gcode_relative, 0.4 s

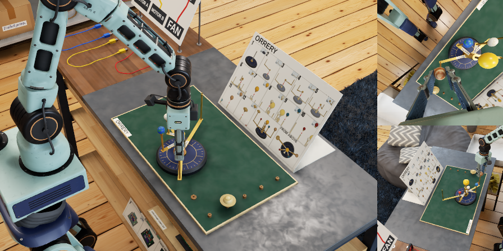R 371 -148 187, 2 2 -100, 58 82 2, 32. Base. Camera -186 -1033 1242, 41 61 -68, 84 -55 1

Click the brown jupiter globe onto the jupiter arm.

G91 G1 X-1.0 Y-2.2 Z-8.8 A1.1 B-0.7 C0.0 S0.6
